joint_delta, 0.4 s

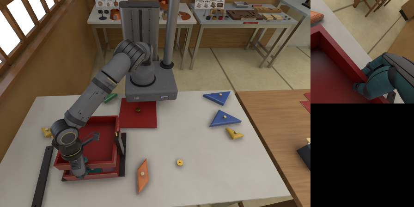R joints 8 53 -35 73 46 51 -56, 526 -245 120, -35 -4 -94, 94 1 -35, 4, tips 12 31 103, 16 47 104, 4 48 105. Torso joints 592. Base. Camera 747 -20 754, -63 9 -77, 10 99 4

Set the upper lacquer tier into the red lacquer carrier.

R511547509444501506521496t505529484i500482491m500489495 B500500500
